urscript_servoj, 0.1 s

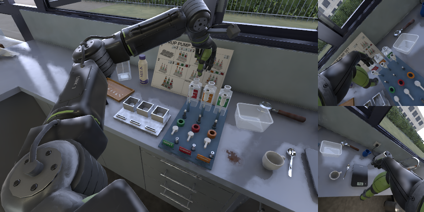R joints 98 23 -61 80 -120 100 -133, 585 -108 372, 0 0 -100, 100 0 0, 96, tips 15 -12 123, 21 106 124, 4 106 125, -13 107 122, -28 104 102. L joints 100 59 -79 90 71 -81 41, 568 353 293, -1 0 -100, -98 -18 1, 47, tips 15 -16 124, 24 -77 125, 6 -78 125, -10 -40 67, -21 -39 60. Torso joints 451. Base. Head 48 41. Camera 81 65 579, 50 56 -66, 74 -67 0
servoj([1.7053, 0.3978, -1.0618, 1.3959, -2.0915, 1.7485, -2.3137]) # right
rq_move(0) # right
set_thumb([0.015, -0.012, 0.123]) # right
set_index([0.021, 0.106, 0.124]) # right
set_middle([0.004, 0.106, 0.125]) # right
set_ring([-0.013, 0.107, 0.122]) # right
set_little([-0.028, 0.104, 0.102]) # right
servoj([1.7374, 1.0281, -1.3798, 1.5786, 1.2348, -1.4196, 0.7182]) # left
rq_move(131) # left
set_thumb([0.015, -0.016, 0.124]) # left
set_index([0.024, -0.077, 0.125]) # left
set_middle([0.006, -0.078, 0.125]) # left
set_ring([-0.010, -0.040, 0.067]) # left
set_little([-0.021, -0.039, 0.060]) # left
set_torso([0.451])
set_base([0.000, 0.000, 0.0000])
set_head([0.8398, 0.7123])

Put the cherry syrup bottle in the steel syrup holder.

servoj([1.7063, 0.3975, -1.0615, 1.3943, -2.0908, 1.7491, -2.3146]) # right
servoj([1.7078, 0.9895, -1.4386, 1.4251, 1.2026, -1.3155, 0.6869]) # left
rq_move(137) # left
set_thumb([0.015, -0.019, 0.124]) # left
set_index([0.024, -0.075, 0.125]) # left
set_middle([0.006, -0.075, 0.125]) # left
set_ring([-0.010, -0.040, 0.066]) # left
